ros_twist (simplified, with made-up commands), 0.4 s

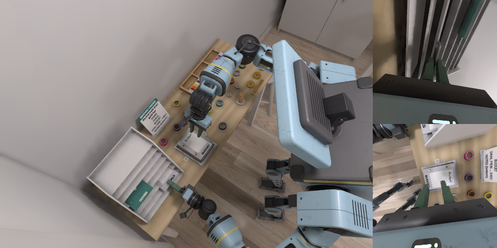R 545 -41 214, 11 23 -97, 91 -42 0, 30. L 637 174 80, 90 -43 1, 0 2 100, 8. Base. Camera 417 404 1224, 16 -42 -89, -98 -18 -9

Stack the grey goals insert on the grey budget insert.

right_twist: {linear: {x: 0.000, y: 0.000, z: 0.000}, angular: {x: 0.00, y: 0.00, z: 0.00}}
right_gripper: {position: 0.030}
left_twist: {linear: {x: 0.000, y: 0.000, z: 0.000}, angular: {x: 0.00, y: 0.00, z: 0.00}}
left_gripper: {position: 0.003}
cmd_vel: {linear: {x: 0.000, y: 0.000}, angular: {z: 0.000}}
